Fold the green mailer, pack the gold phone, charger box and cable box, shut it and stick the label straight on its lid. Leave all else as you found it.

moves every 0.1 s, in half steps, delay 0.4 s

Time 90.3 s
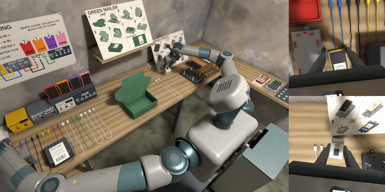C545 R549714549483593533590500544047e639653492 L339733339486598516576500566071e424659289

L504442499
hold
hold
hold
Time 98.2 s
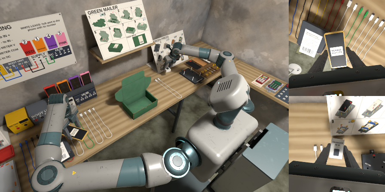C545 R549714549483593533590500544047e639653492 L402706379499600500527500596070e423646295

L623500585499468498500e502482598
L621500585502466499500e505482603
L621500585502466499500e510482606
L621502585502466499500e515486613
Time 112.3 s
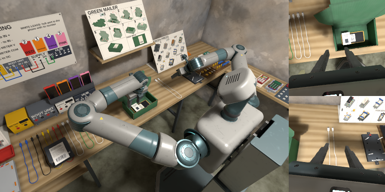C545 R565698505472580554589500546063e662644502 L485698428484597521579500561059e441628350

B507434500
B506437500
B506443500
B505450500
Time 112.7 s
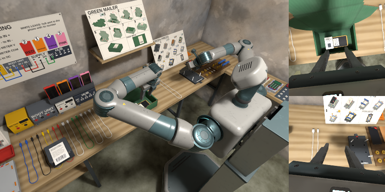C545 R584698524472580554589500546063e681644521 L505698447484597520579500561059e461628369

B504458500
B503468501
B503479500
B501490500
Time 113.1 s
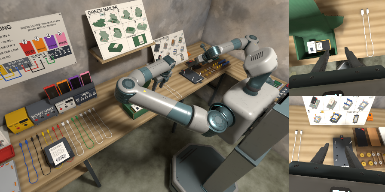C545 R604699543472580553589500546063e701644540 L525698466484597520579500561059e481628387

hold
hold
hold
hold
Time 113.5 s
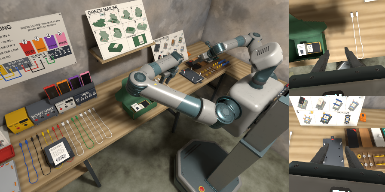C545 R615699553472580553589501546063e711644550 L535698476484597520579501561059e491628397

R515504541
R526506582
R538510614
R542510625 L501498497
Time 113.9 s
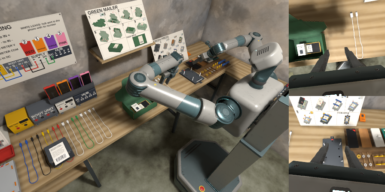C545 R614698552472580554589500546063e711644550 L535698476484597520579500561059e492628397

R543512629
R543512629
R543510629e545512484
R543510629
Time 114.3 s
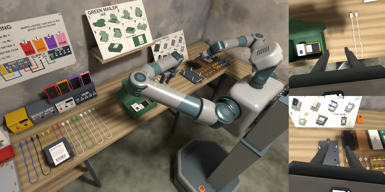C545 R618699563472580553589500546063e718646549 L535698476484597520579500561059e492628397

R541510630
R537512629
R525516631
R510522631
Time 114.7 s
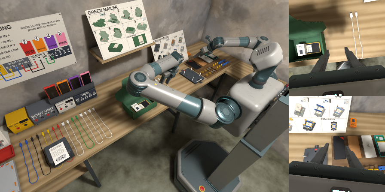C545 R624702584472580553589500546063e728650545 L535698476484597520579500561059e492628397

R488526628
R470530625
R452532620e401510533
R443534617
